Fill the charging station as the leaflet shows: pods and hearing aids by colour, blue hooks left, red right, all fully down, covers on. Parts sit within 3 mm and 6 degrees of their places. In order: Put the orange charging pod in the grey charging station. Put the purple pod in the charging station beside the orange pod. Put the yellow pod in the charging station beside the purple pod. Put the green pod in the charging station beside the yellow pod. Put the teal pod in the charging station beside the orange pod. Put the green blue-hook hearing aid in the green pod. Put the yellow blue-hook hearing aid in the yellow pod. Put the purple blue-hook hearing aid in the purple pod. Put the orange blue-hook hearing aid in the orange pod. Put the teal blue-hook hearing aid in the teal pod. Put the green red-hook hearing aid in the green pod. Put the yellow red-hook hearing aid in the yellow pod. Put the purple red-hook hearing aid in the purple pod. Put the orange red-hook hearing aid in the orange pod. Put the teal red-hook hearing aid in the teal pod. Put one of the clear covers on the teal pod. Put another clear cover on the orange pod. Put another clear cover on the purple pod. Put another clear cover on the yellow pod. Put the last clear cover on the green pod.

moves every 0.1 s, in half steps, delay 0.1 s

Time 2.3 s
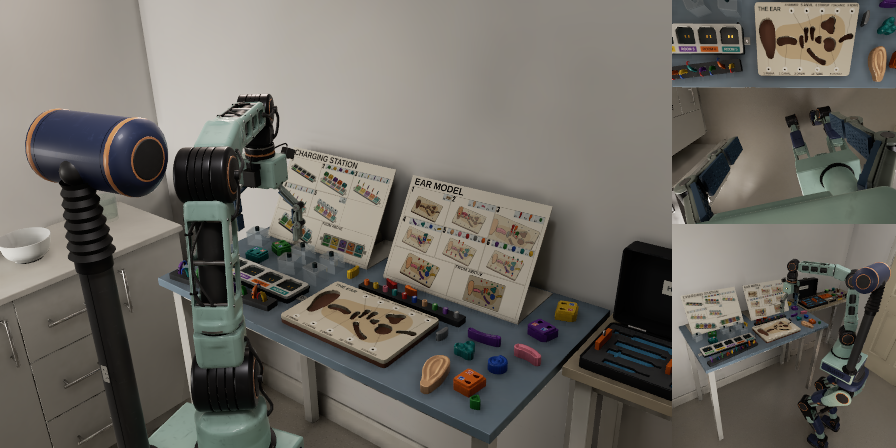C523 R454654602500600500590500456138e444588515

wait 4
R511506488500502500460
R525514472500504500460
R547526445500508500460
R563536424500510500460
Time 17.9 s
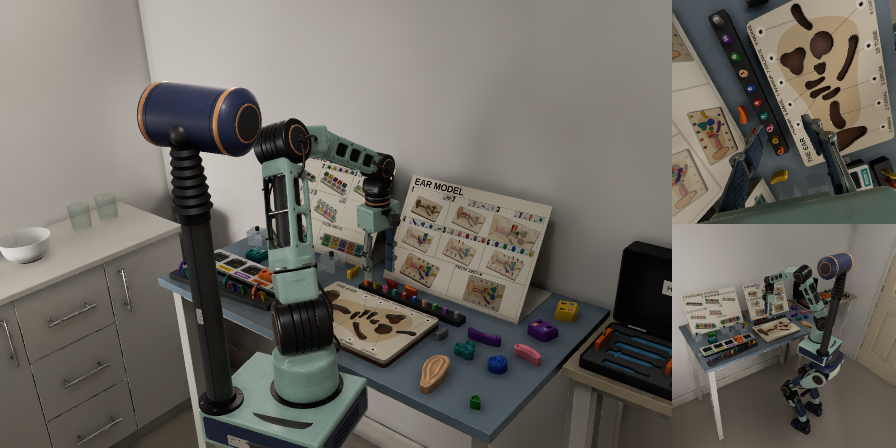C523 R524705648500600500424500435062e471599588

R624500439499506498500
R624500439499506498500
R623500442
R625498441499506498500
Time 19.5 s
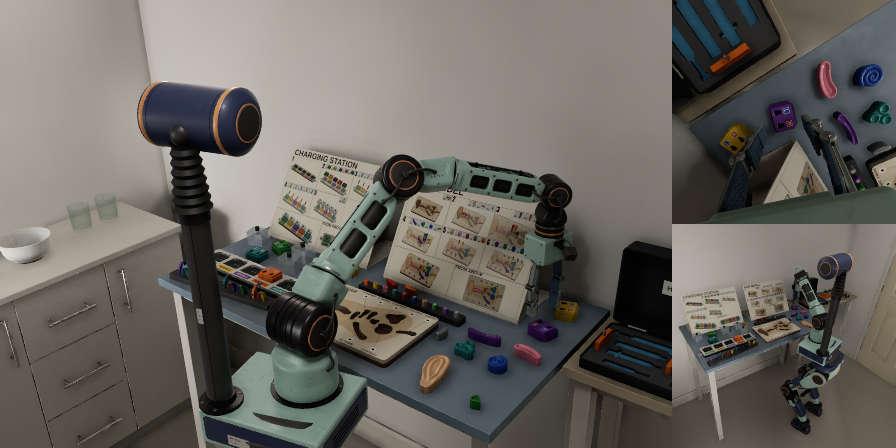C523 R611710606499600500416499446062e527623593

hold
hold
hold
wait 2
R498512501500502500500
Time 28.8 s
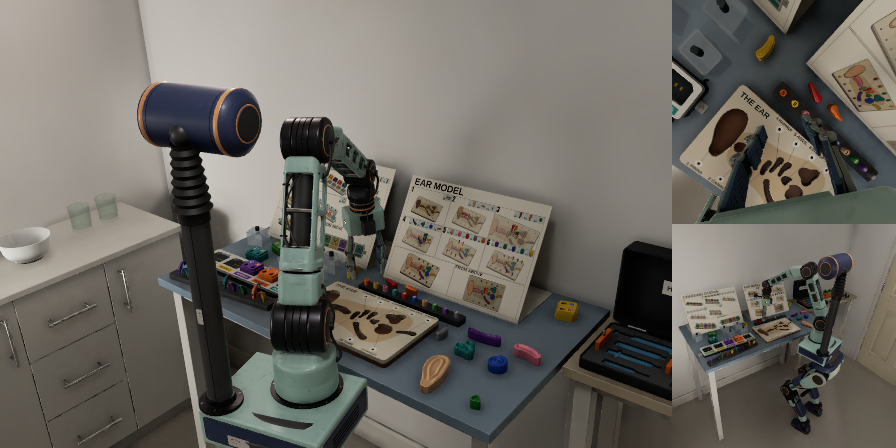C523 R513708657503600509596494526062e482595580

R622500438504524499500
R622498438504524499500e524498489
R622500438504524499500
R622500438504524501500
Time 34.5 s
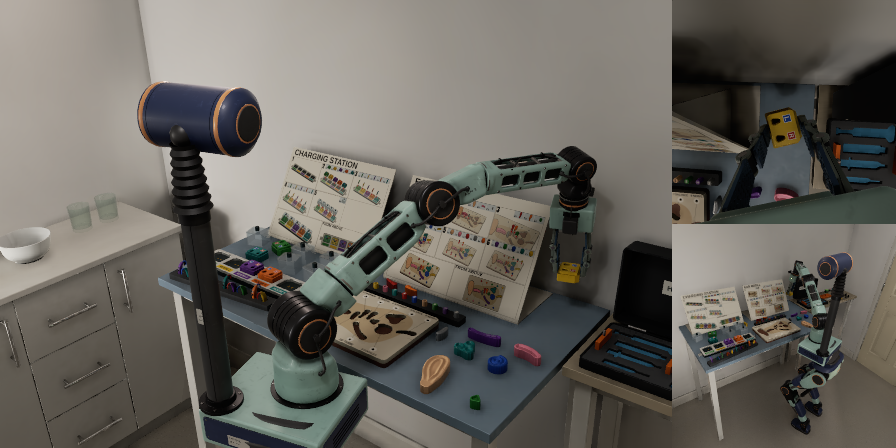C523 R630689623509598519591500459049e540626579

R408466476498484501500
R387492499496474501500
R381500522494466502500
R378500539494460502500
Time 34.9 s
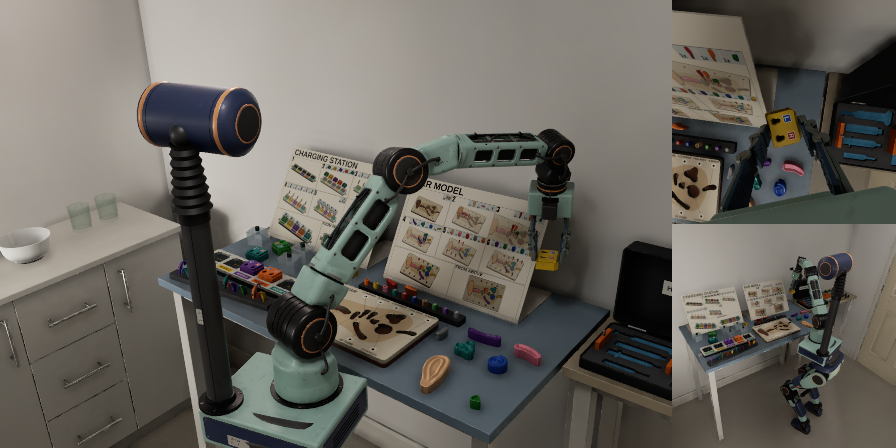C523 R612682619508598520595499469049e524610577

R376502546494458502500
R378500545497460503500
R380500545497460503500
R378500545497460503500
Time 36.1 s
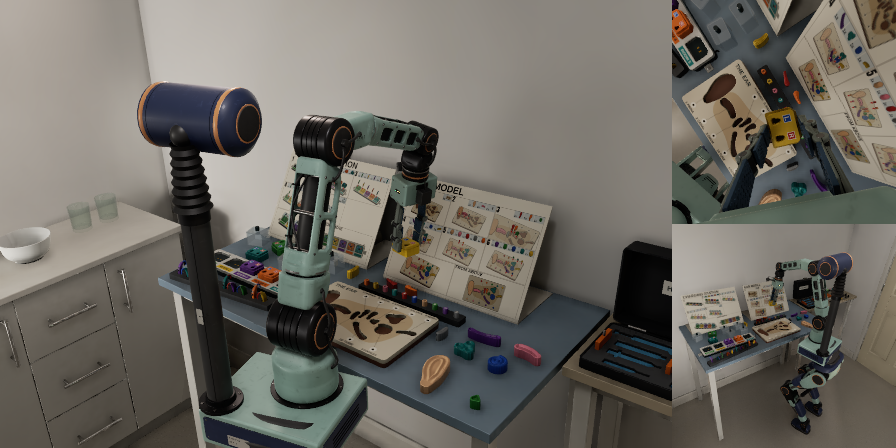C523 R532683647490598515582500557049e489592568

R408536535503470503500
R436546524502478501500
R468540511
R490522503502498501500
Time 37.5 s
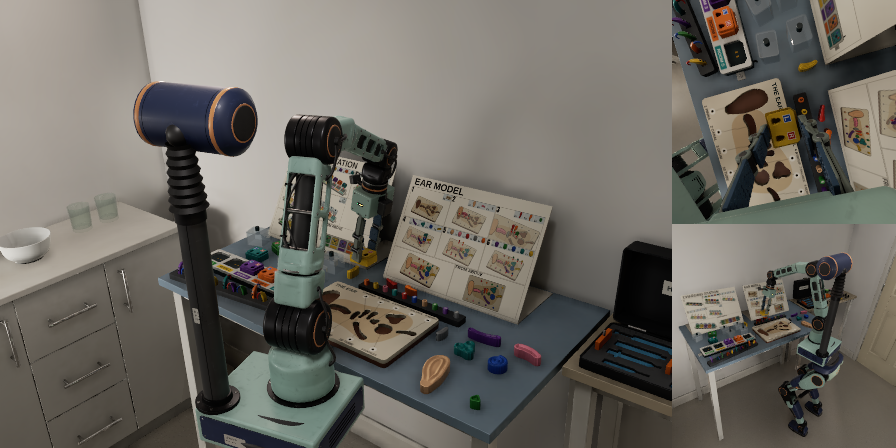C523 R508693656485598514567500575049e485592572

B501519500
B501521500
B502524500
B502526500
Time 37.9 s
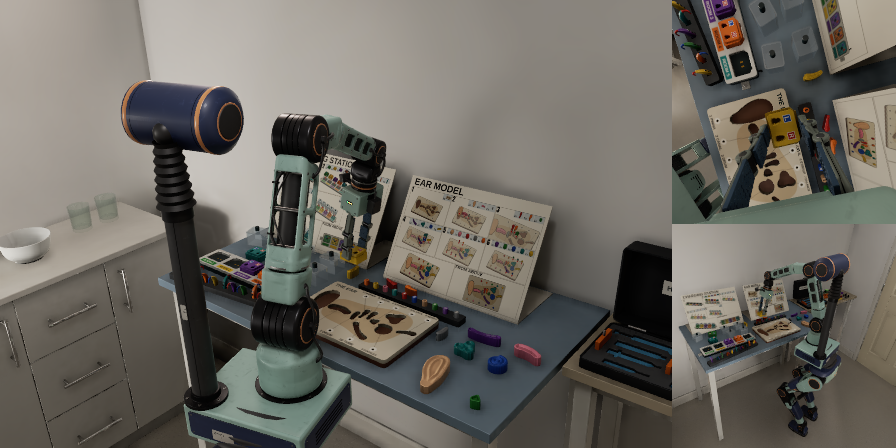C523 R501693661485598514567500575049e478592576

B502529500
B502530500
B502533500
B502534500
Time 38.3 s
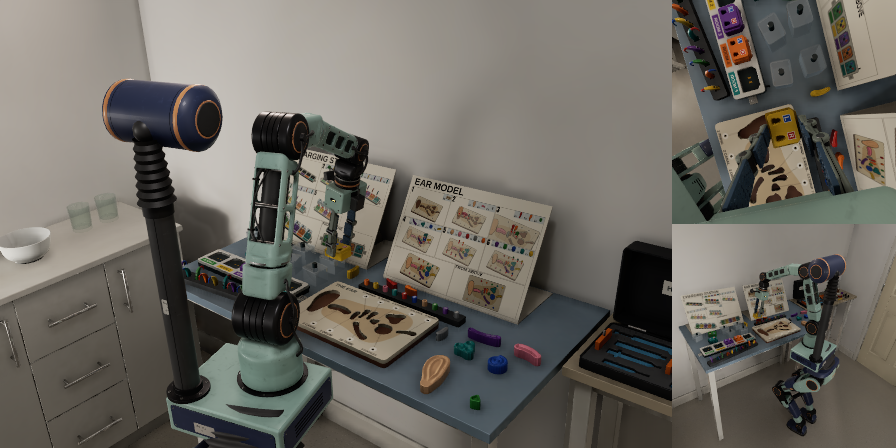C523 R491693667485598514567500575049e467592583

B502535500
B502537500
B503538500
B503539500
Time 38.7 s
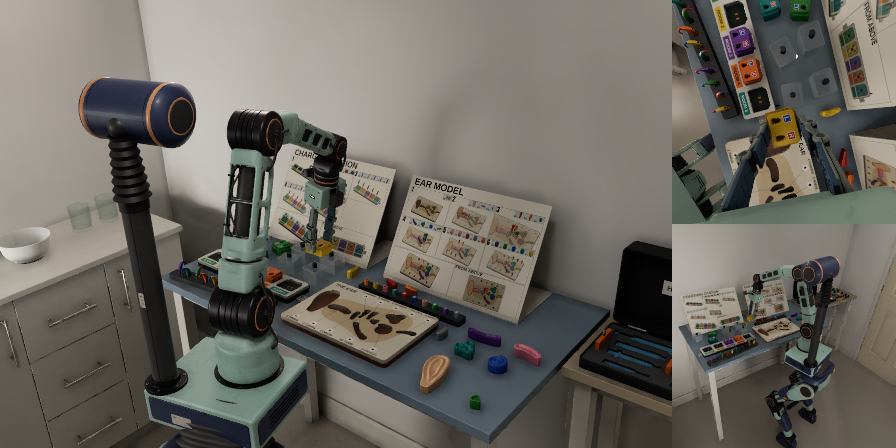C523 R476693676485598514567500575049e450592593

B503539500
B502539500
B502539500
B502539500
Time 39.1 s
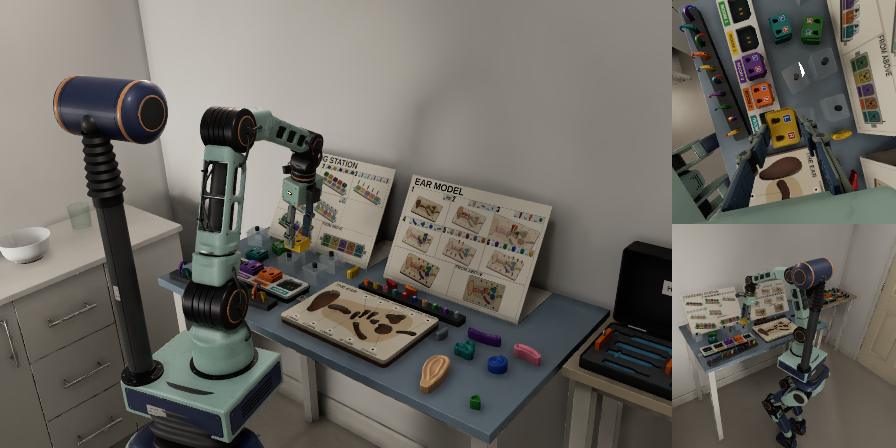C523 R463693683485598514567500575049e439592599

B503539500
B503538500
B503537500
B502536500
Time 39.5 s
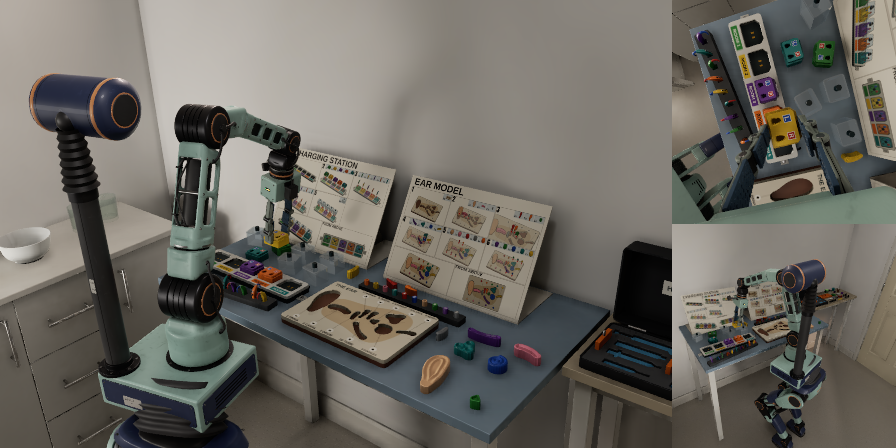C523 R446693693485598514567500575049e421592610

B502534500
B502532500
B502531500
B502529501
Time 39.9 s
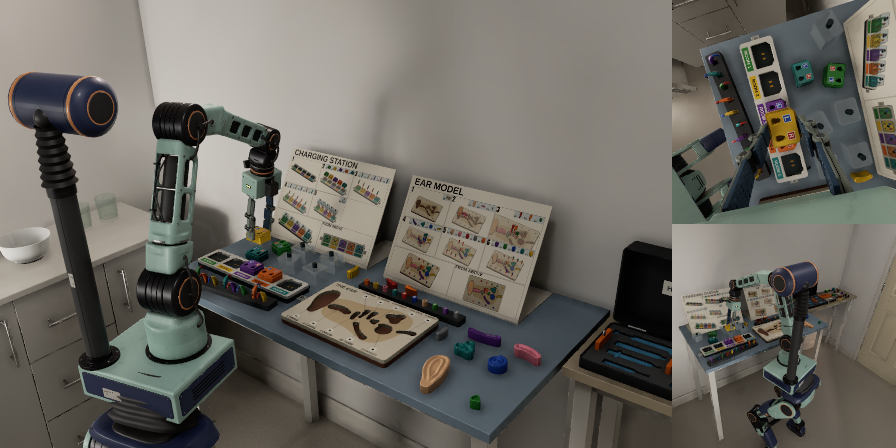C523 R435693700485598514567500575049e411592615

B502527501
B501525500
B501522499
B501519500
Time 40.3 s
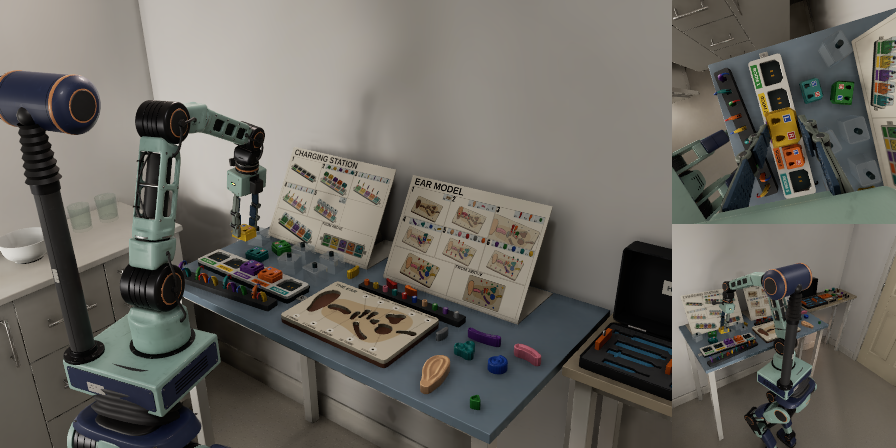C523 R424693706485598514566500575049e401592621

B501516500
B501513500
B501510500
B501508500
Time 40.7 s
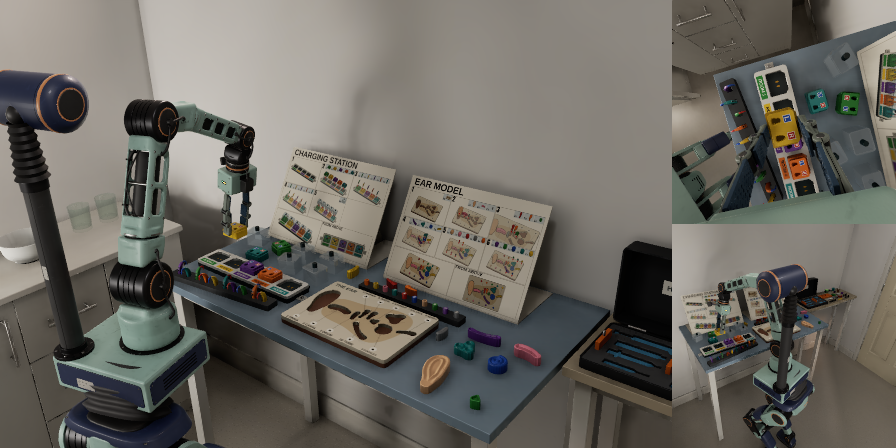C523 R418693709485598514567500575049e393592626

hold
hold
hold
R499516502
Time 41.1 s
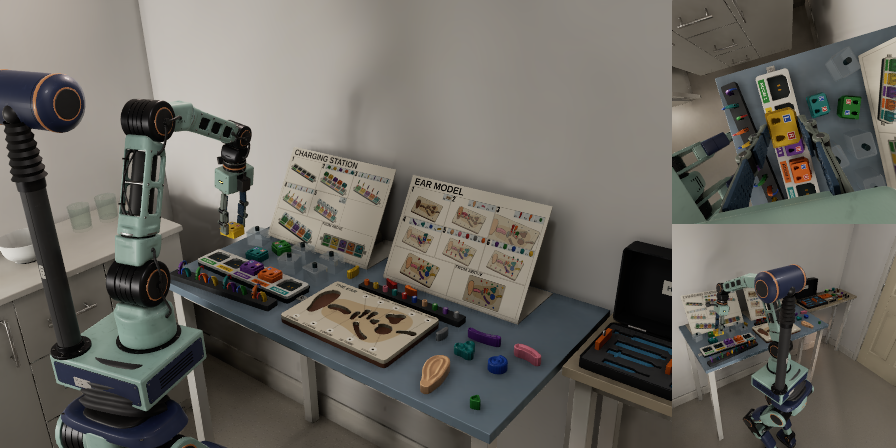C523 R416693710485598514567500575049e393592626

R493538506
R491564511
R489578513
R493568510
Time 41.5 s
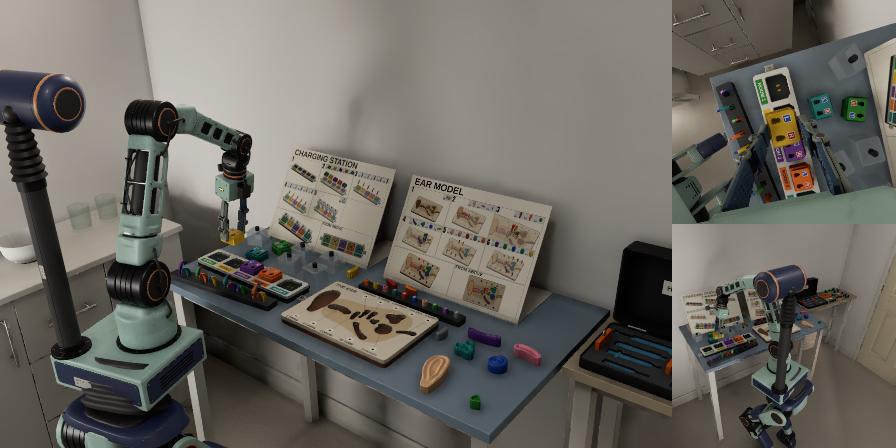C523 R415701711485598514566500575049e394594630

R495548504
R496526501
R498512501
hold
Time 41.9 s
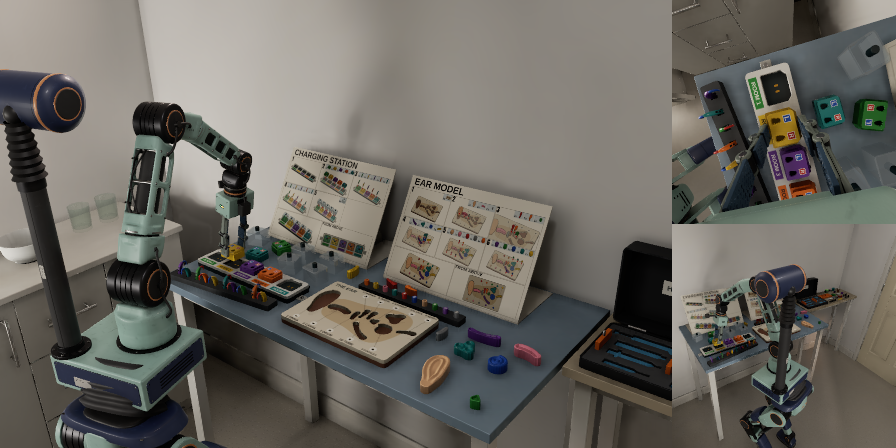C523 R414712713485598514567500575049e396596635

hold
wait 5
R501500502
hold
hold
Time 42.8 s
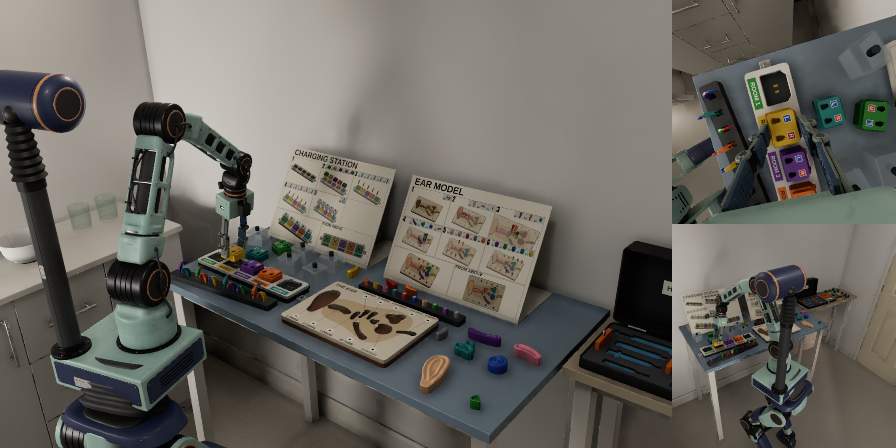C523 R414712713485598514567500575049e396596635

hold
R504512499500498500500
R507524496
R507528496
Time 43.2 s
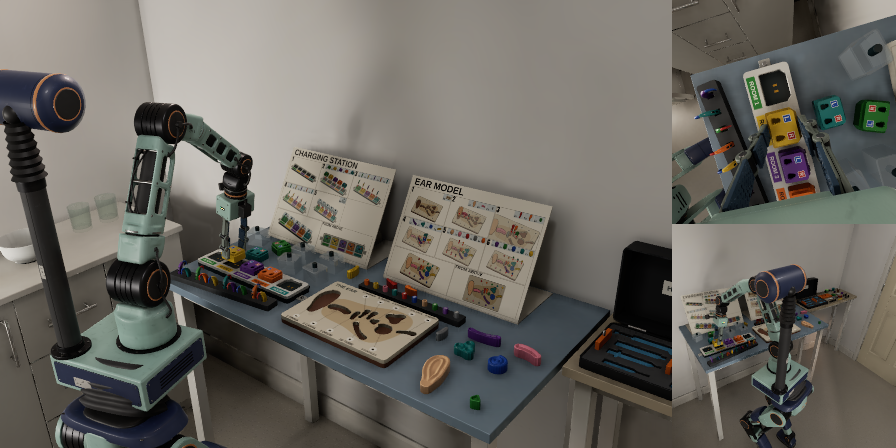C523 R415714713485598514566500575049e397597636

R504524499
R500520500
R500516500
hold
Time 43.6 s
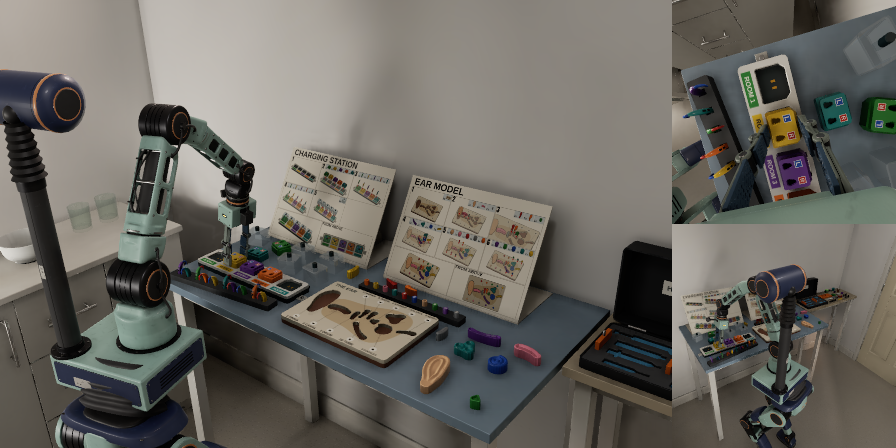C523 R415719713484598514566500575049e398598638

hold
R501504502500500500513
hold
hold
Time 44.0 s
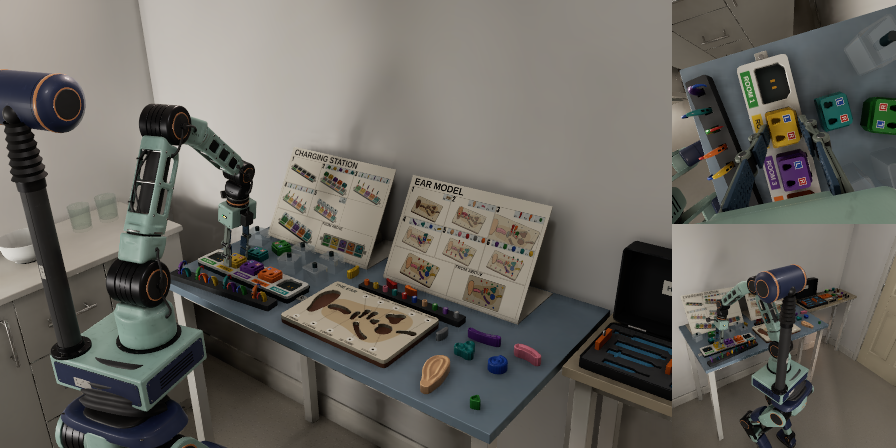C523 R415720713484598514566500575053e398598638

hold
R499498498
R500486500
R502470501
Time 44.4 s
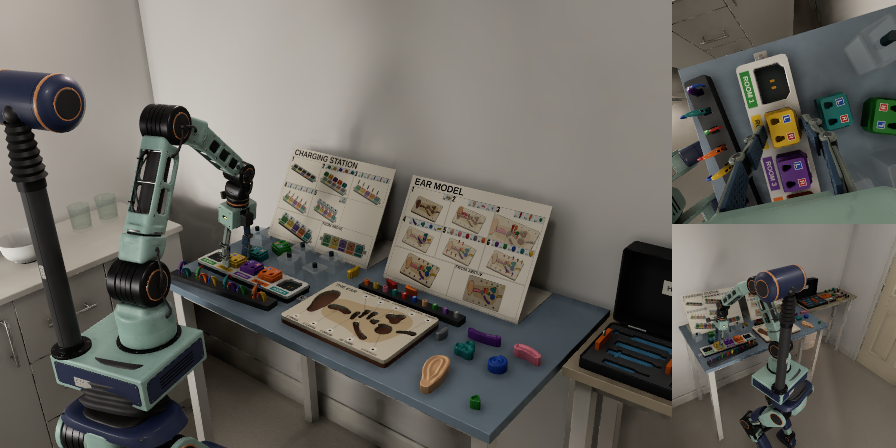C523 R415719713484598514566500575062e398598638

R513450511498504499500
R530440525495510497500
R556456551490518495500
R579482571487524491500
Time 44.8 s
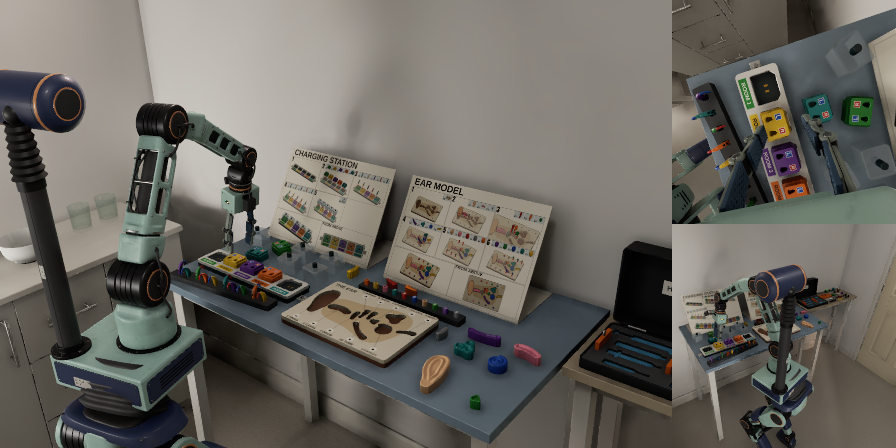C523 R422708718488599511571501570062e398599640

R590500580485528490500
R587504579487528489500
R573508566491524490500
R559510552493518491500
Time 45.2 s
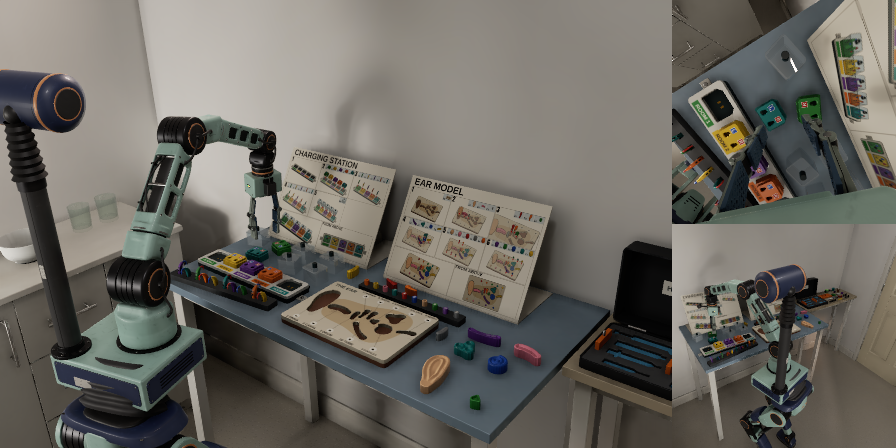C523 R440708735496600502584502555062e405614658

R542512536496514493500
R525512522498508494500
R512510511
R504506505
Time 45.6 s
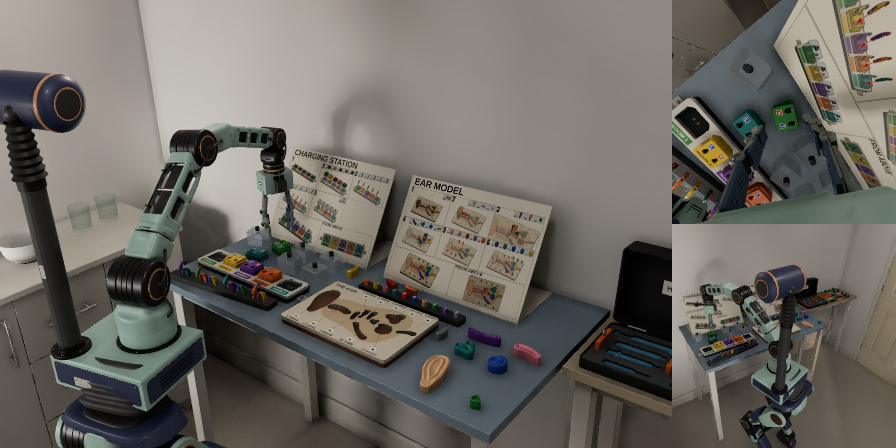C523 R446710740500600500587501549062e407621664

R501504502
R500500500500502500500
R500500500
R500500500500500500500
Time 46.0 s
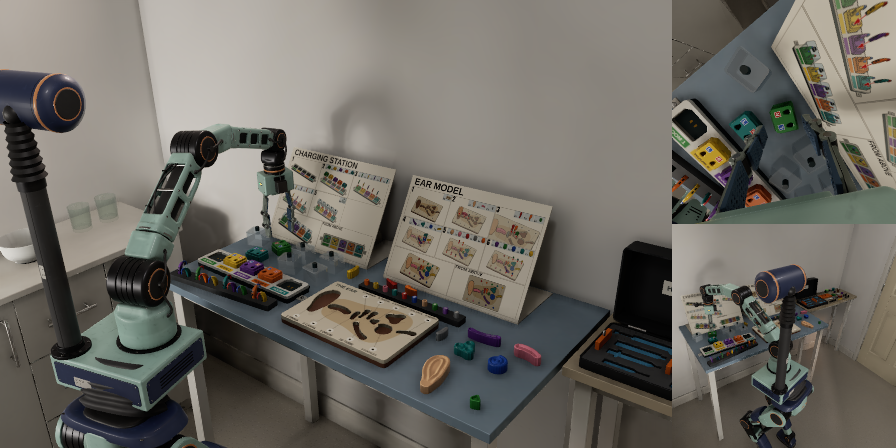C523 R446711741500600500588500548062e407622664

hold
R500500500
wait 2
R500514500
R499530498
R499548498
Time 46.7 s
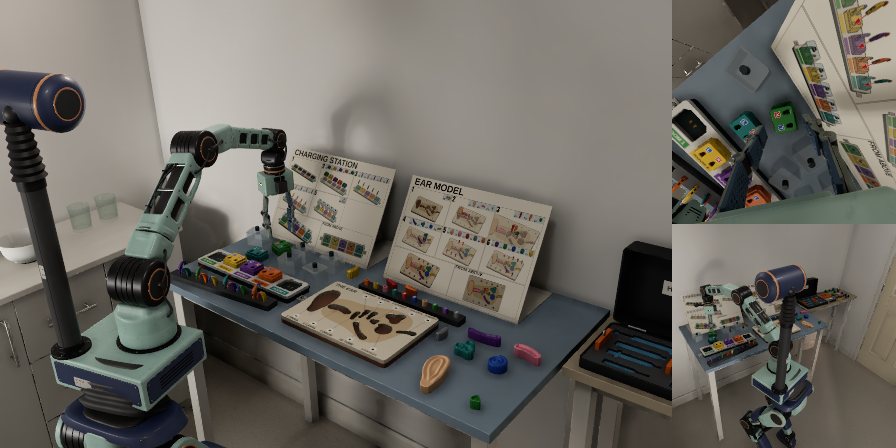C523 R446713740500600500588500548062e407622665

R500554500
R500544500e497512511
R500526500
hold
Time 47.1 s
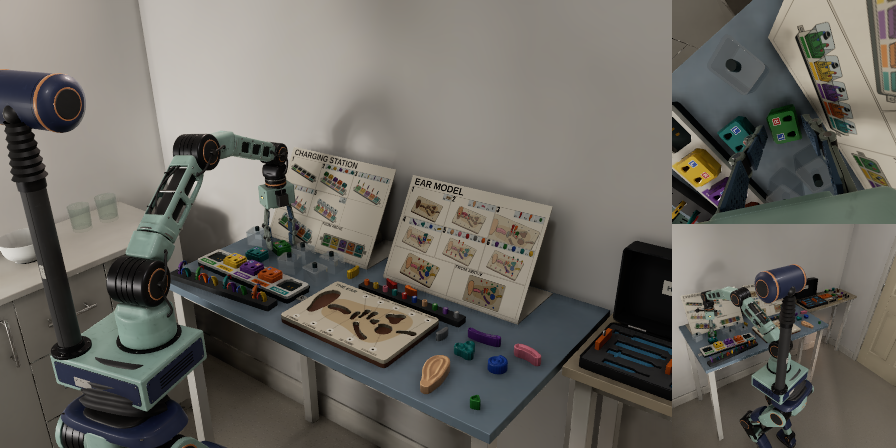C523 R446722740499600500588501548062e408625667

hold
hold
R500500500500500500460
R500500500500500500460
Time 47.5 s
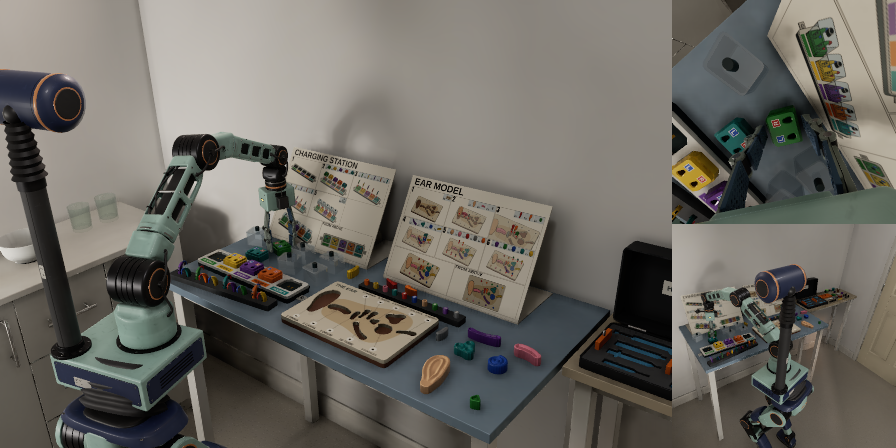C523 R446723740500600500588500548060e407625667

R500500500500500500460
R500500500500500500460
R500500500500500500490
R500500500500500500490
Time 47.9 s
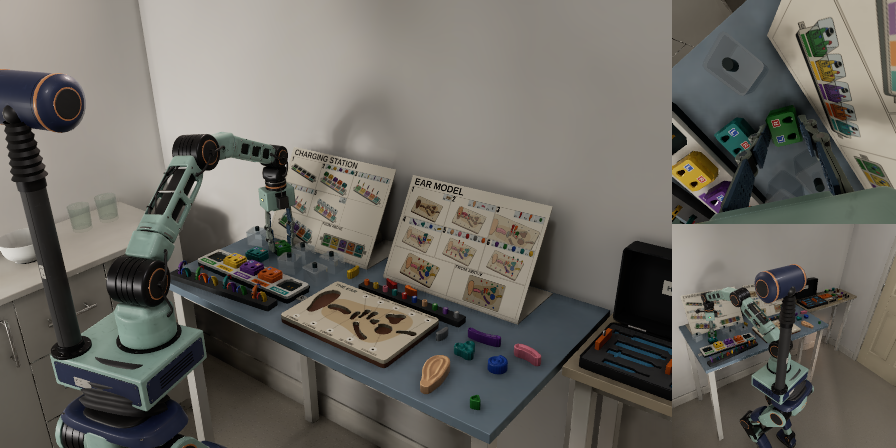C523 R446723740500600500588500548049e407625667

R500498500500500500490
R500482500
R498462501500504500500
R486436496500522500500
R473426491500546500500
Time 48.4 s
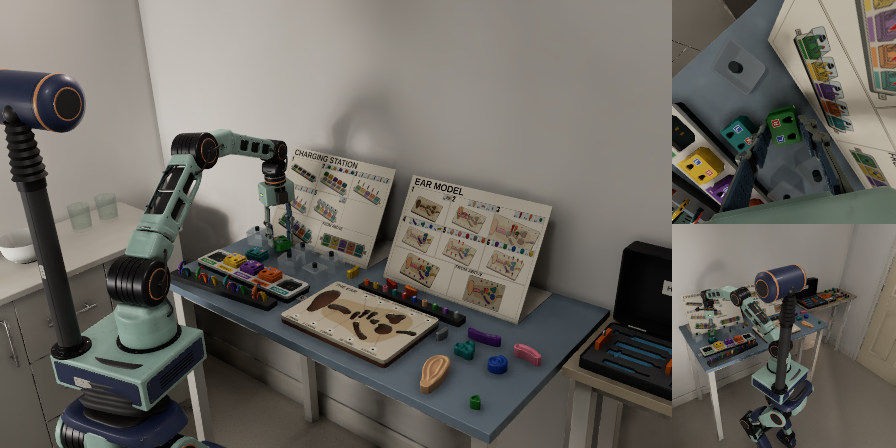C523 R446718740500600500589500545049e407623666

R456446485500576500500
R443478483498600501500
R436496481498610501500
R434498481498614501500
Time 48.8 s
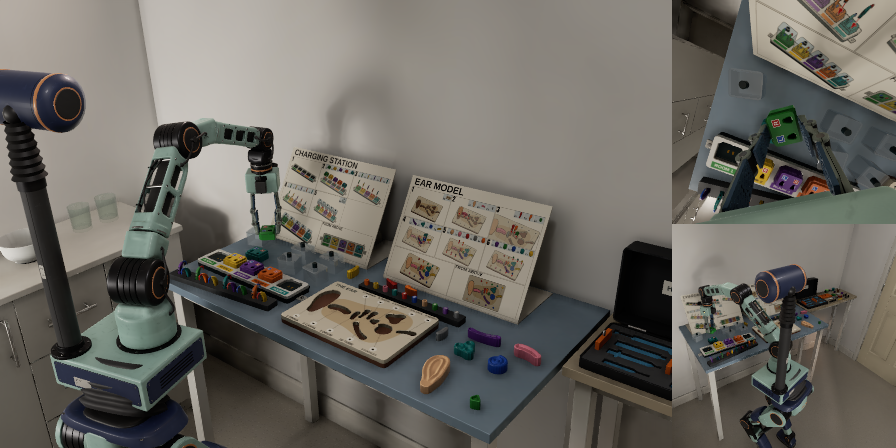C523 R436708737500600500599500485049e398615662

R434498479498614501500
R436500481500612500500e438482487
R436500481500614500500e438484487
R434498479499614502500e442486485
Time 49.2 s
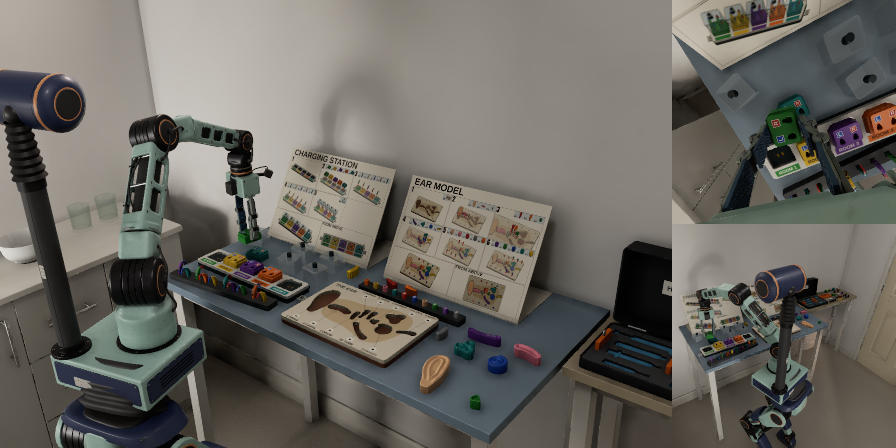C523 R419708732500600500543500410049e382609658

R436500481499612502500
R436502481500612500500
R443504481500602500500
R449508483498588501500
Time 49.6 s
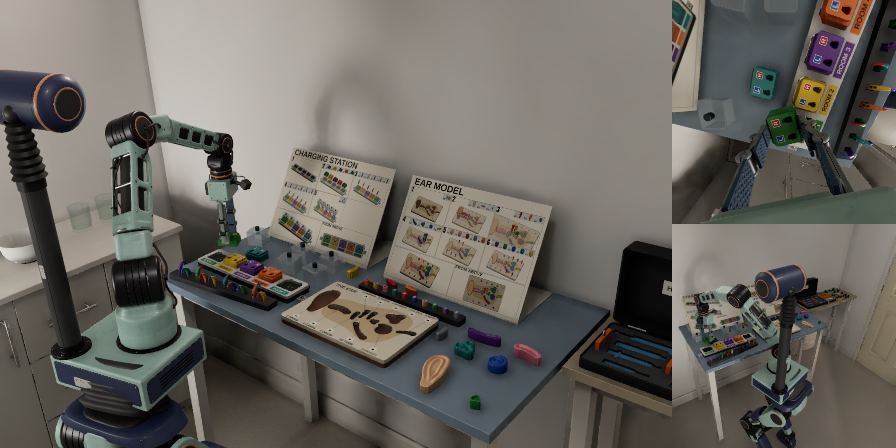C523 R406709728500600501464501407049e370607654

R464514490498564501500
R477520494498540501500
R491516496500520500500
R498510499500508500500
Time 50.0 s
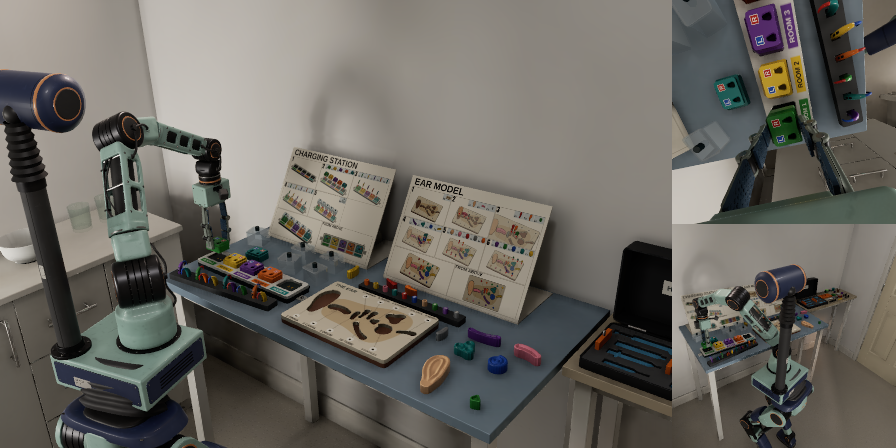C523 R400712726500600500435500424049e365607654

hold
R500502500
hold
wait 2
R500514500
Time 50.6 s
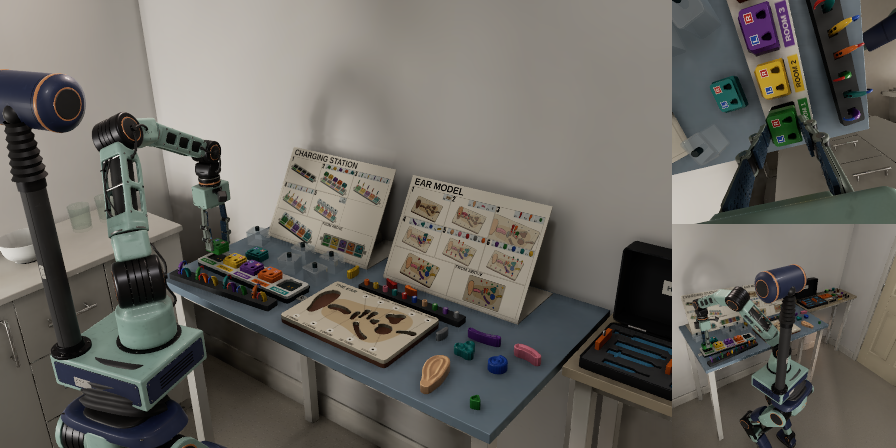C523 R400713726500600500434500425049e365607654

R502526499
R502530499
R500524500
R498520501
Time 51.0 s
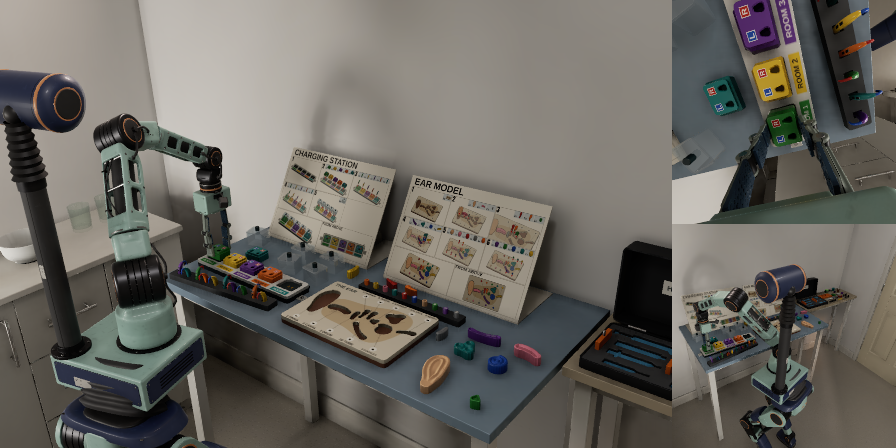C523 R401718726500600500434500425049e365609656

R500516500
hold
hold
R500506500500500500513
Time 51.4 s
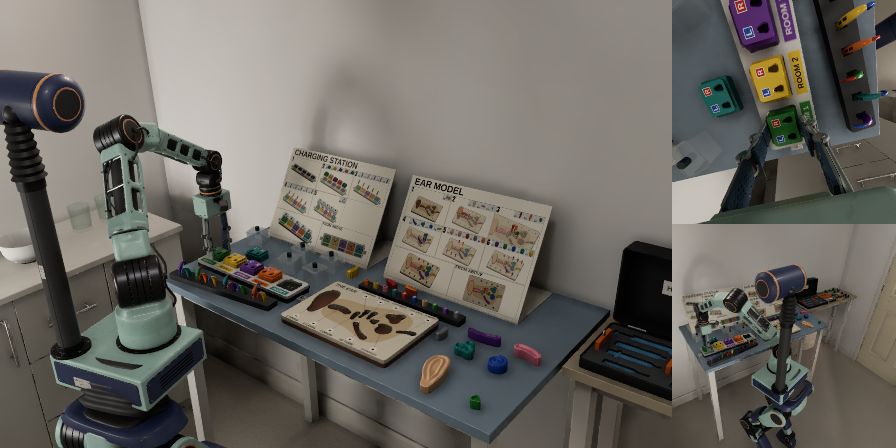C523 R400720726500600500434500425049e365610656

hold
hold
hold
R500490500
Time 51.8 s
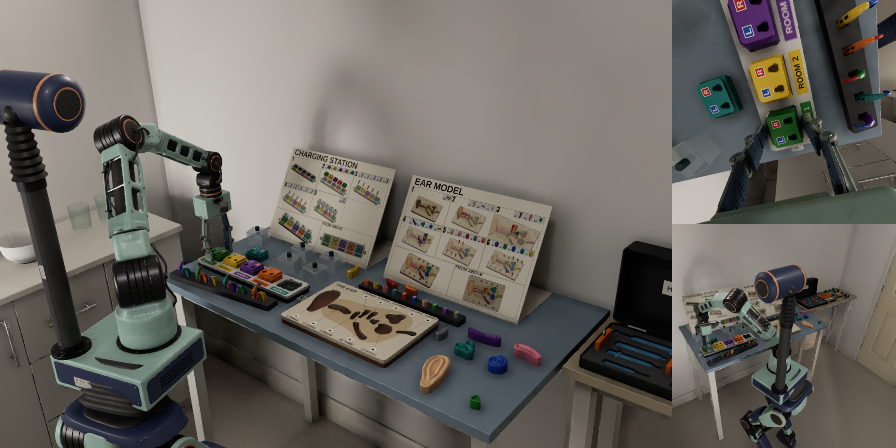C523 R400720726500600500434500425062e365610657

R500472500
R524458504
R565456510500498500500
R597466518
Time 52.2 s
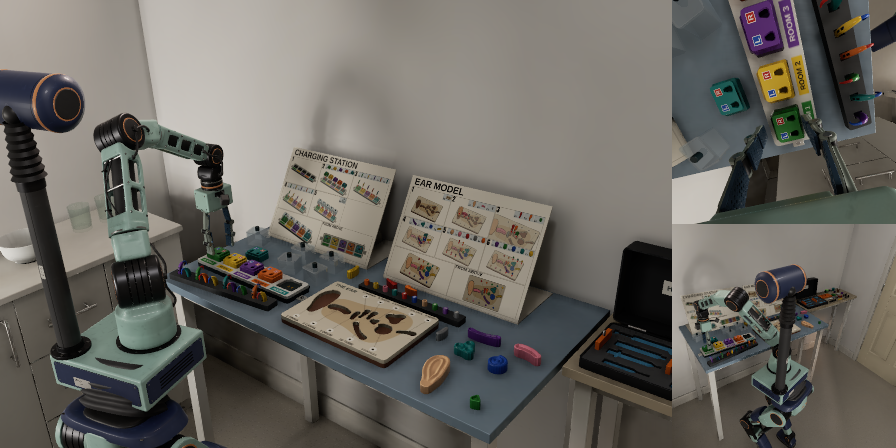C523 R404714726500600500434501425062e366608655

R607484517500498500500
R592498515500496500500e543526533
R565502510e532522526
R541500507e521514515
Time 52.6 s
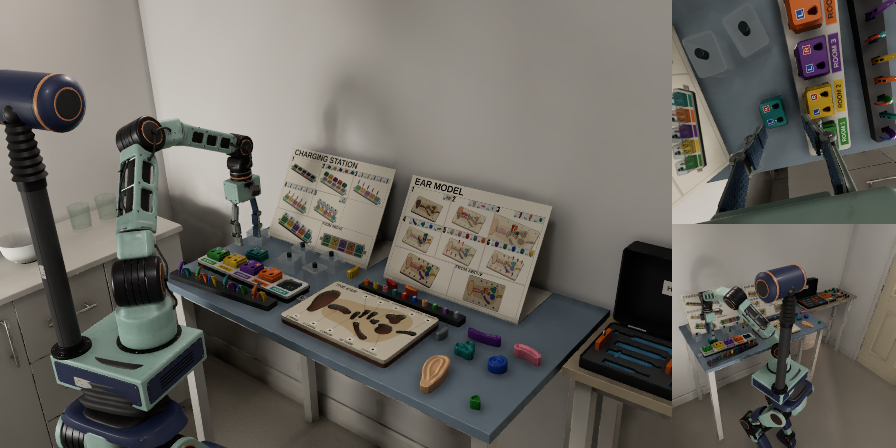C523 R426711730500600500436500423062e378613663

R522500504
R509500502
hold
hold
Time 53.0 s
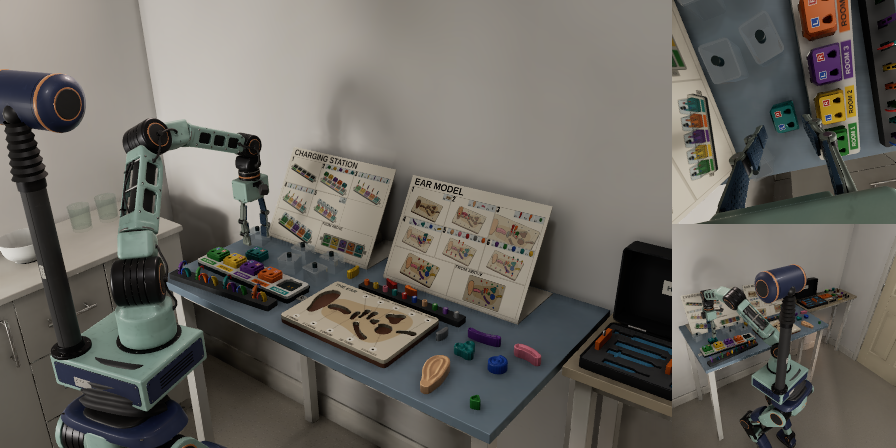C523 R429711731500600500436500423062e379614663

hold
hold
hold
R500512500
R500528500
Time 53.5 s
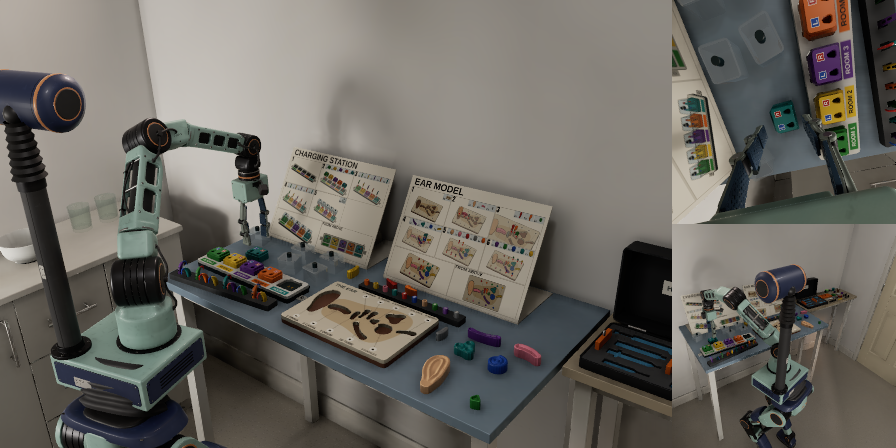C523 R429711731500600500436500423062e379614663

R500548500
R498556501
R498544501
R500524500
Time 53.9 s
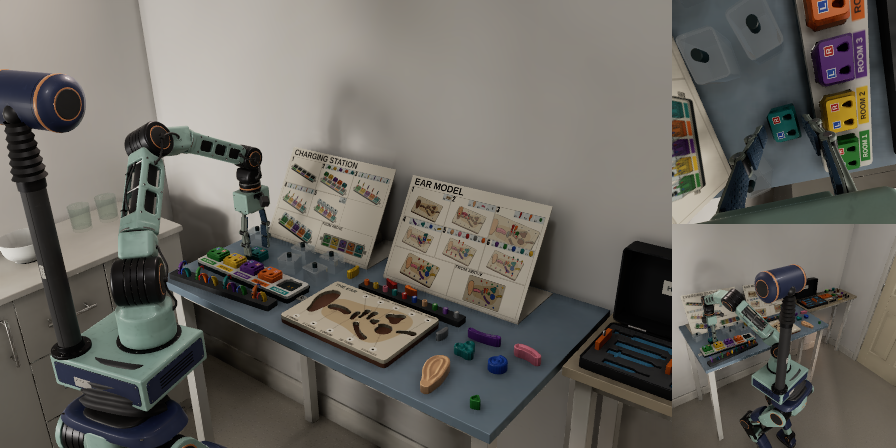C523 R428721731500600500436500423062e379617666

hold
R500502500
hold
hold
R500500500500498500460
